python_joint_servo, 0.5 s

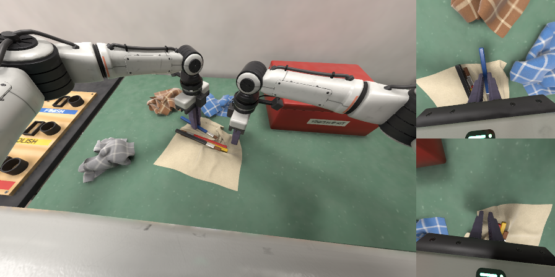R joints 82 21 -92 88 83 -85 -7, 478 -65 814, 0 0 -100, -96 28 0, 14. L joints 92 19 -105 74 96 -77 -66, 535 98 818, -1 0 -100, 87 -49 -1, 12. Torso joints 316. Base. Head 6 54. Camera 142 7 1275, 58 6 -81, 10 -99 0
right.servo_j([1.439, 0.365, -1.607, 1.532, 1.447, -1.482, -0.115])
right.gripper.move(0.014)
left.servo_j([1.600, 0.329, -1.834, 1.285, 1.682, -1.340, -1.146])
left.gripper.move(0.012)
torso.move(0.316)
base.move(0.000, 0.000, 0.000)
head.move(0.101, 0.949)

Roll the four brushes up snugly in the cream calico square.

right.servo_j([1.436, 0.365, -1.608, 1.529, 1.447, -1.479, -0.117])
left.gripper.move(0.009)
